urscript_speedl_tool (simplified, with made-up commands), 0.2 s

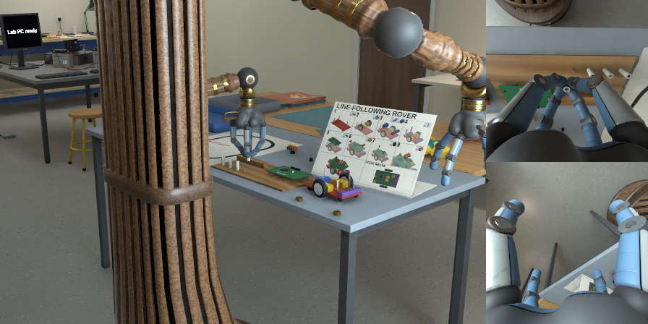R 627 499 1663, 0 100 0, -64 0 77, 195, tips 0 -110 179, 109 0 179, 0 109 179, -109 0 179. L 16 597 2276, 1 100 1, -100 1 9, 8, tips 0 14 178, 14 1 179, 1 -14 178, -13 -1 178. Base. Camera 1467, 0 27 96, 100 1 0

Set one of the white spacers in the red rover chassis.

right: speedl(in_tool([0.000, 0.000, 0.000, 0.00, 0.00, 0.00]), a=5)
right: rq_move(0)
right: set_thumb([0.000, 0.000, 0.000])
right: set_index([0.000, 0.000, 0.000])
right: set_middle([0.000, 0.000, 0.000])
right: set_ring([0.000, 0.000, 0.000])
left: speedl(in_tool([0.111, -0.159, -0.082, 0.00, 0.00, 0.00]), a=5)
left: rq_move(255)
left: set_thumb([0.000, 0.000, 0.000])
left: set_index([-0.004, -0.009, -0.005])
left: set_middle([-0.008, -0.001, -0.002])
left: set_ring([0.000, 0.005, 0.000])
set_base([0.000, 0.000, 0.00])
